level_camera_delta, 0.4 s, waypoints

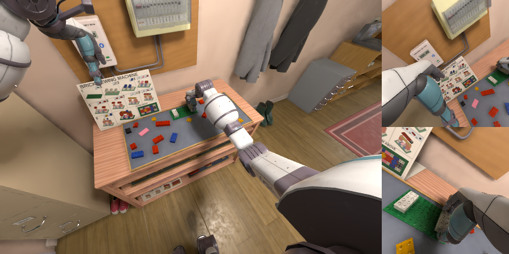R 6 678 735, -1 100 0, -42 0 91, 57, tips 22 20 153, 34 97 155, 10 97 155. L -324 248 457, 0 100 0, 33 0 -94, 119, tips 22 14 152, 30 -130 154, 6 -130 154. Camera 1497, 0 78 62, 100 0 0

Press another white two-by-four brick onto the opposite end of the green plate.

R500505500500500500485t503537491i498481497m499481495 L500500500
